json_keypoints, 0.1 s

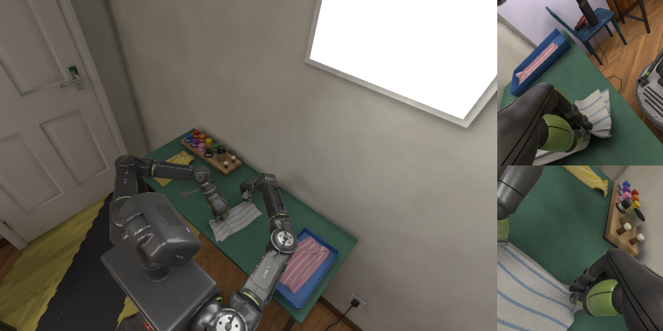R 542 149 42, 0 -6 -100, 10 99 -6, 0, tips 15 42 125, 22 53 127, 3 50 127, -12 47 121, -28 48 110. L 371 167 42, 1 -4 -100, 7 100 -4, 0, tips 12 -39 125, 24 -47 125, 4 -50 127, -12 -47 122, -28 -49 109. Base. Camera -62 -336 1076, 54 44 -72, 67 -74 5
{"right": {"points": [542.0, 156.5, 161.5, 540.6, 139.3, 42.3, 542.6, 159.2, 41.1], "thumb": [15.3, 42.0, 124.7], "index": [22.3, 53.4, 126.5], "middle": [2.5, 49.7, 126.7], "ring": [-12.3, 47.2, 121.2], "little": [-27.6, 48.5, 109.6]}, "left": {"points": [370.5, 172.1, 162.2, 372.1, 177.1, 41.9, 370.7, 157.1, 42.8], "thumb": [12.5, -38.9, 125.2], "index": [23.6, -47.0, 124.7], "middle": [3.6, -50.0, 126.7], "ring": [-12.5, -47.2, 121.6], "little": [-27.9, -48.6, 108.8]}, "base": [0.0, 0.0, 0.000]}

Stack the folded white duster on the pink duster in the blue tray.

{"right": {"points": [542.8, 156.5, 169.2, 541.3, 139.4, 50.0, 543.4, 159.3, 48.8], "thumb": [18.1, 65.6, 114.0], "index": [19.5, 38.4, 120.0], "middle": [4.4, 41.1, 121.9], "ring": [-12.3, 47.1, 121.2], "little": [-27.5, 48.4, 109.7]}, "left": {"points": [370.7, 171.3, 169.1, 372.1, 176.4, 48.8, 370.7, 156.0, 49.6], "thumb": [17.5, -65.5, 113.8], "index": [19.1, -36.6, 119.7], "middle": [4.7, -40.5, 121.8], "ring": [-12.5, -47.1, 121.6], "little": [-27.7, -48.5, 108.7]}, "base": [0.1, -0.1, 0.000]}
